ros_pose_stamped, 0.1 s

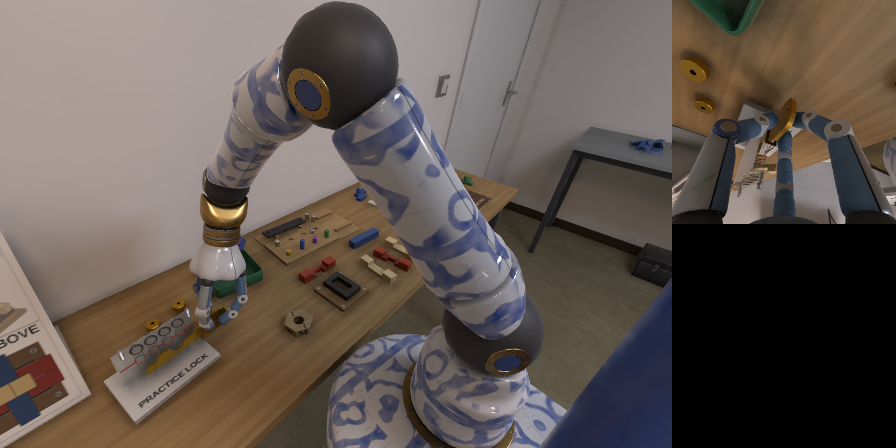R 429 218 47, -14 28 -95, -97 -22 8, 17, tips 0 -17 146, 14 8 146, -14 9 146. Base. Camera -22 335 529, 63 -56 -54, -64 -77 5
pose: {position: {x: 0.4286, y: 0.2180, z: 0.0471}, orientation: {x: -0.767, y: 0.622, z: 0.146, w: 0.068}}
gripper: {position: 0.0167}
thumb: {thumb_x: 0.0000, thumb_y: -0.0165, thumb_z: 0.1464}
index: {index_x: 0.0137, index_y: 0.0080, index_z: 0.1462}
middle: {middle_x: -0.0138, middle_y: 0.0093, middle_z: 0.1462}
base: {forward: 0.0000, left: 0.0000, turn_left: 0.000}

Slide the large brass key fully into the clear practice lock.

pose: {position: {x: 0.4293, y: 0.2169, z: 0.0479}, orientation: {x: -0.767, y: 0.622, z: 0.145, w: 0.068}}
gripper: {position: 0.0178}
thumb: {thumb_x: 0.0000, thumb_y: -0.0159, thumb_z: 0.1465}
index: {index_x: 0.0143, index_y: 0.0082, index_z: 0.1464}
middle: {middle_x: -0.0148, middle_y: 0.0084, middle_z: 0.1466}
base: {forward: -0.0001, left: 0.0001, turn_left: 0.000}
